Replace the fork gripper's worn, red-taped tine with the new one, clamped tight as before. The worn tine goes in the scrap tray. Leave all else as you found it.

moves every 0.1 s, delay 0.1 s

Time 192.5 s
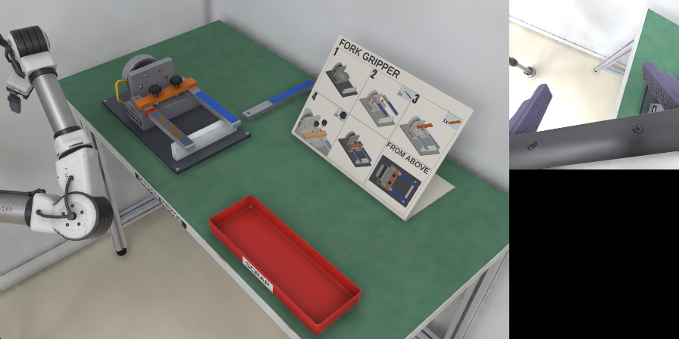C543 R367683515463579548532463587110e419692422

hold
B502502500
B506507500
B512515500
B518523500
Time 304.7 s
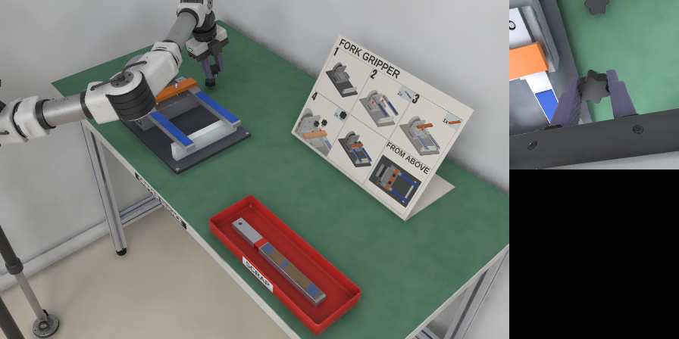C543 R471712580515598510565482574031e433670490

R473487490494461496500
R472490490494461497500
R472494489493461498500
R473496489493461499500
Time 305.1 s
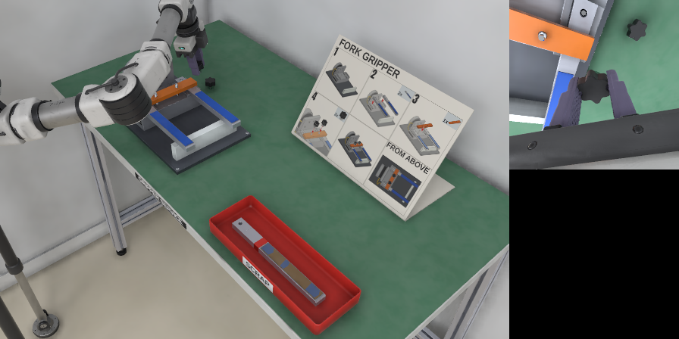C543 R460708576514598510515488598031e432668484

R474499490492462501500
R474502490491462504500
R477506491491462507500
R481509492491465508500e502505505
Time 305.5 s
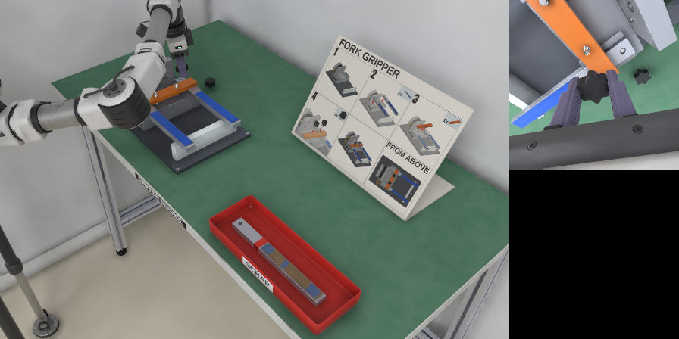C543 R450708572508600505468498595031e432668482

R489509495494478506500e500498504
R496507498e498492501
Re498494499
R500502500500500500500
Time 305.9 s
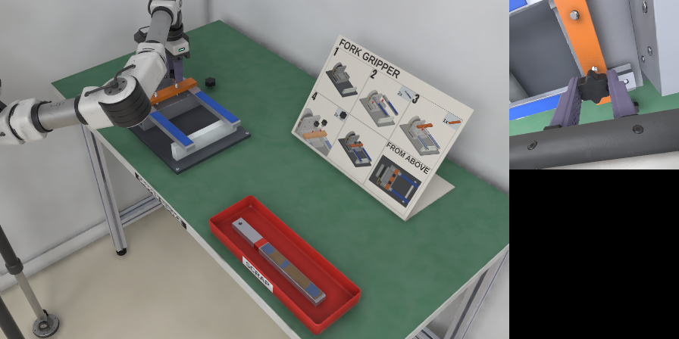C543 R446711571500600499444501583031e432668483

hold
hold
hold
R500501500
R500503500
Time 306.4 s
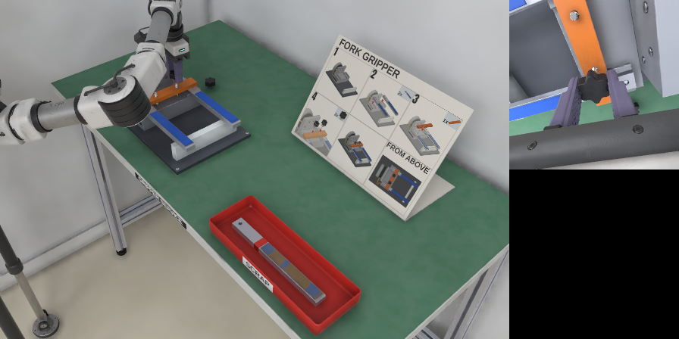C543 R446712571500600499444501583031e432668483

R500505501
R500506501
R500506500
R500506500
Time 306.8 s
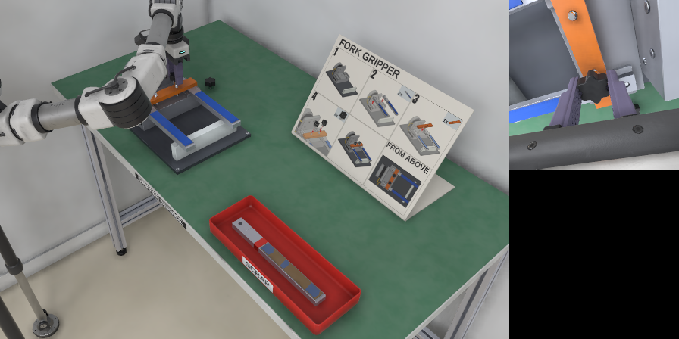C543 R446714571500600499444501583031e432669483

R501506500
R500506500
R500505500
hold
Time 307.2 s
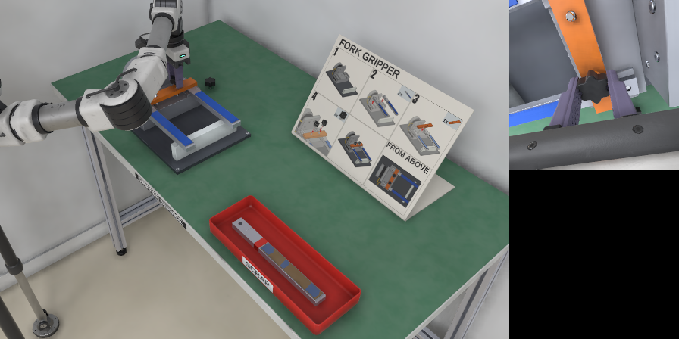C543 R446716571500600499444501583031e432670483

hold
R500502500500523500500
R500502500500546500500
R500502500500558500500
